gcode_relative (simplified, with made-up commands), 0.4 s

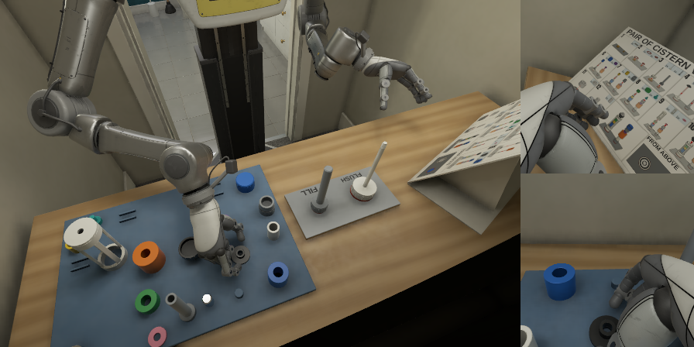R 611 -175 25, 19 44 -88, 91 -41 0, 31, tips 14 18 124, 16 84 124, 7 47 80, -11 43 71. L 399 361 133, 89 -6 -46, -7 -100 0, 104, tips 9 10 133, 25 -112 135, 6 -113 135, -11 -113 131. Base. Camera 845 -191 600, -59 18 -79, 33 94 -3

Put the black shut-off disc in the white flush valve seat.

T1 G91 G1 X-0.3 Y-0.2 Z-8.4 A0.0 B0.2 C0.1 S31.3
